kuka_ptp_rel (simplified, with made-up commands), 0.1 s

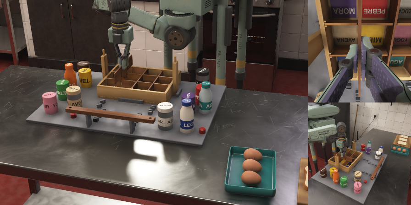R joints 82 105 -60 126 -59 103 -143, 540 -78 999, -1 1 -100, -25 97 1, 3. Torso joints 613. Base. Camera 1924 971 1738, -74 -49 -47, -54 84 -3

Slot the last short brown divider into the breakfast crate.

PTP_REL {A1 -0.04, A2 -0.26, A3 -0.40, A4 0.31, A5 -0.41, A6 -0.25, A7 0.10}
GRIP(0.0)
